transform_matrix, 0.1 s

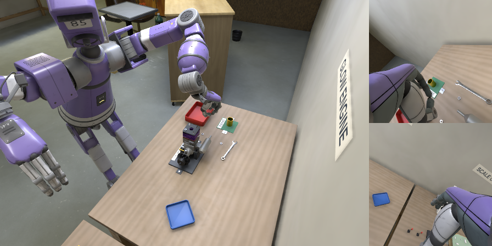R 447 -381 385, 0 0 -100, 100 0 0, 96, tips 15 -12 123, 21 106 124, 4 106 125, -13 107 122. L 515 218 172, 0 -1 -100, -29 -96 1, 0, tips 17 -35 106, 19 -55 108, 7 -44 66, -10 -42 59. Base. Camera 876 -425 796, -46 58 -68, 79 61 -1
right matrix: 0.000 1.000 0.002 0.447 1.000 0.000 0.001 -0.381 0.001 0.002 -1.000 0.385; gripper: 0.096; thumb: 0.015 -0.012 0.123; index: 0.021 0.106 0.124; middle: 0.004 0.106 0.125; ring: -0.013 0.107 0.122
left matrix: 0.956 -0.294 -0.005 0.515 -0.294 -0.956 -0.007 0.218 -0.003 0.008 -1.000 0.172; gripper: 0.000; thumb: 0.017 -0.035 0.106; index: 0.019 -0.055 0.108; middle: 0.007 -0.044 0.066; ring: -0.010 -0.042 0.059
base: 0.000 0.000 0.000

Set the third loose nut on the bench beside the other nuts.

right matrix: 0.000 1.000 0.001 0.447 1.000 0.000 0.000 -0.381 0.000 0.001 -1.000 0.385
left matrix: 0.782 -0.623 -0.008 0.517 -0.623 -0.782 -0.003 0.239 -0.004 0.007 -1.000 0.142; thumb: 0.018 -0.041 0.103; index: 0.020 -0.050 0.105; middle: 0.007 -0.045 0.064; ring: -0.010 -0.043 0.057
